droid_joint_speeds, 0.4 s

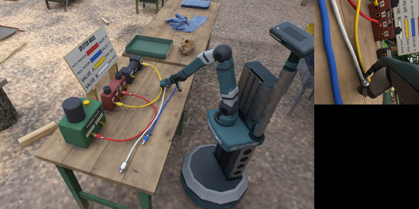R joints 55 13 130 -11 -47, 338 -426 838, -18 -51 -84, 94 -34 1, 16, tips 15 25 124, 15 69 125, 6 44 74. Torso joints 476. Base. Camera 715 839 1872, -18 -71 -68, -97 24 0

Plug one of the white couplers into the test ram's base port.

[-0.02, 0.00, 0.05, -0.12, -0.12, 0.95, 0.000, 0.008, 0.000, 0.000, -0.009, 0.001, 0.000, 0.000, 0.000, 0.000, 0.000, 0.000, 0.000]
